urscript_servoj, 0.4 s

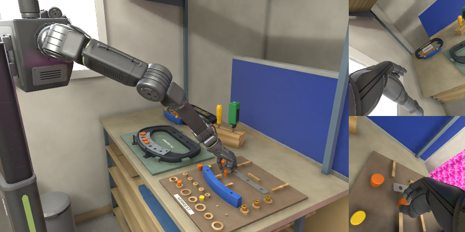R joints 60 48 -115 51 41 -28 101, 536 -506 36, 0 0 -100, 71 -70 0, 13, tips 13 26 104, 20 52 105, 5 51 105, -8 34 50, -18 33 45. L joints -67 78 94 128 86 -81 27, 383 401 488, 0 0 -100, -100 0 0, 81, tips 13 10 103, 18 -89 104, 3 -90 105, -11 -90 102, -24 -88 86. Torso joints 891. Base. Camera -247 -1087 609, 62 71 -33, 74 -67 -2
servoj([1.0456, 0.8357, -2.0032, 0.8883, 0.7122, -0.4931, 1.7612]) # right
rq_move(213) # right
set_thumb([0.013, 0.026, 0.104]) # right
set_index([0.020, 0.052, 0.105]) # right
set_middle([0.005, 0.051, 0.105]) # right
set_ring([-0.008, 0.034, 0.050]) # right
set_little([-0.018, 0.033, 0.045]) # right
servoj([-1.1632, 1.3689, 1.6458, 2.2326, 1.5086, -1.4100, 0.4684]) # left
rq_move(0) # left
set_thumb([0.013, 0.010, 0.103]) # left
set_index([0.018, -0.089, 0.104]) # left
set_middle([0.003, -0.090, 0.105]) # left
set_ring([-0.011, -0.090, 0.102]) # left
set_little([-0.024, -0.088, 0.086]) # left
set_torso([0.891])
set_base([0.000, 0.000, 0.0000])

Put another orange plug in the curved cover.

servoj([1.1803, 0.9632, -2.0490, 1.1329, 0.6650, -0.5775, 1.7712]) # right
rq_move(253) # right
set_thumb([0.013, 0.034, 0.102]) # right
set_index([0.020, 0.048, 0.104]) # right
set_middle([0.005, 0.046, 0.104]) # right
set_ring([-0.008, 0.035, 0.047]) # right
set_little([-0.018, 0.034, 0.044]) # right
servoj([-1.1627, 1.3681, 1.6464, 2.2334, 1.5092, -1.4106, 0.4683]) # left
set_base([0.000, 0.000, 0.0002])
